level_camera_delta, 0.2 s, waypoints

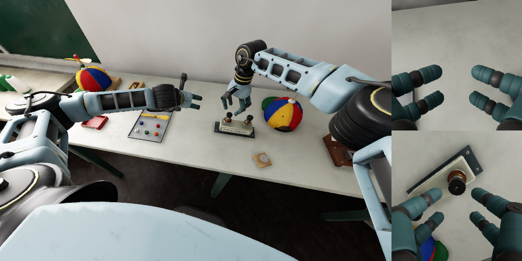R 165 408 413, 0 100 0, -71 0 70, 36, tips 19 -26 131, 19 26 131, -19 26 131, -19 -26 131. L -28 409 468, 30 65 70, 92 0 -39, 30, tips 19 23 109, 19 -23 109, -19 -23 109, -19 23 109. Base. Head 17 54. Camera 544, 0 81 58, 100 0 0

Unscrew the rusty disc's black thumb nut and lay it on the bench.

R500528500500499500501t500500500i500500500m500500500r500500500 L501500500500500500501t500500500i500500500m500500500r500500500 B500501500 E500499
